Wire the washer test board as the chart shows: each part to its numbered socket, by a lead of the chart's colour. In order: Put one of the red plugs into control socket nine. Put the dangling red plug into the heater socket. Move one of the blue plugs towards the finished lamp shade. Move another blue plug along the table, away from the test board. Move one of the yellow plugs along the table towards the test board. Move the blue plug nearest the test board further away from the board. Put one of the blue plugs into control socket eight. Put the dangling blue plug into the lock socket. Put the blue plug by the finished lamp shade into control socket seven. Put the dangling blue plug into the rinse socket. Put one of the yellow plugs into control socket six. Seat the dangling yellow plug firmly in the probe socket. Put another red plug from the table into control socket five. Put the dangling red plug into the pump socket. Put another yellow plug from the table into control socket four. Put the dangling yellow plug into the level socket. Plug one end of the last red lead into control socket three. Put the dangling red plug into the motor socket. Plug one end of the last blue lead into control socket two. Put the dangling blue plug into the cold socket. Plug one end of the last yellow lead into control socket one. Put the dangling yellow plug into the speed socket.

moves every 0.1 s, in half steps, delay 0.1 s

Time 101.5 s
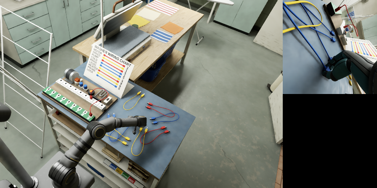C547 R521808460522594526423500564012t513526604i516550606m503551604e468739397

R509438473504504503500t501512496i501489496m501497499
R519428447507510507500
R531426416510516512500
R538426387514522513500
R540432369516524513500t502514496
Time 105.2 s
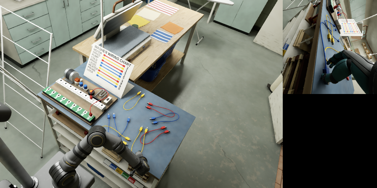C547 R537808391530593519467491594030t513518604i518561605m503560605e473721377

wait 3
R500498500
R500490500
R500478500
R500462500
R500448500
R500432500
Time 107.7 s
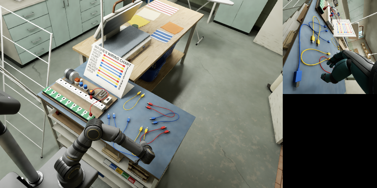C547 R542788401530593519467491594030t513518604i517560605m503561605e470712382

hold
hold
hold
R484502528500486502500
R465502552501470504500
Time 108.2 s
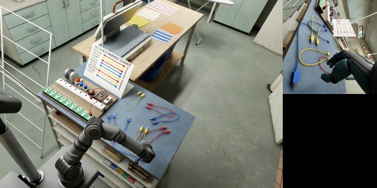C547 R542788401530593519467491594030t513518604i517560605m503561605e470712382

R445504585503450507500
R431506603502440509500
R422506615502432509500
R415506620501428506500
R411508623501426504500
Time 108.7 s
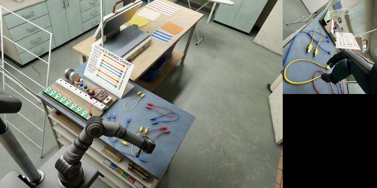C547 R532789416519594528440489579030t513518604i517560605m503561605e470714386

R407508622500424502500
R403510622500426500500
R401512621500426498500
R398512623501426494500
R397514620502428490500
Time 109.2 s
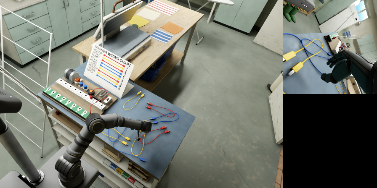C547 R512790441502594533409488539030t513518604i517560605m503561605e468720395

R398514613503432486500
R404514604503438486500
R418510584505450487500
R436508565504462489500
R457506544504474493500
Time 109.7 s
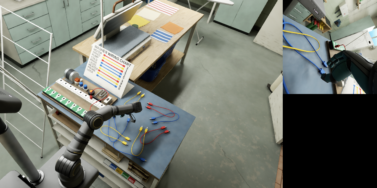C547 R493793464494594533400496493030t513518604i517560605m503561605e463728406

R472502527503484496500
R485502515500490498500
hold
hold
hold
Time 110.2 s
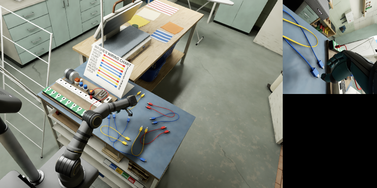C547 R486794470493594533402500480030t513518604i517560605m503561605e461731409

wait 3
R502498498
hold
hold
R508518502
R511538506
R515556507
R513558507
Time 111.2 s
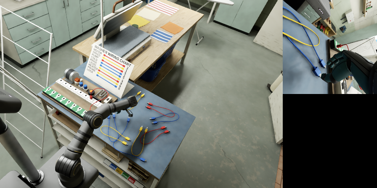C547 R487798471493594533402500480030t513518604i517560605m503561605e462733409

R509552504
R504542503
R502532500
R502522500
R502514498
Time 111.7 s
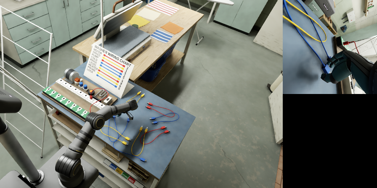C547 R488807472493594533402500480030t513518604i517560605m503561605e464739411

hold
R500502498
hold
Ri501500500
hold
Ri501501500
hold
Rt500504500i500495500m500496500
Ri500496500
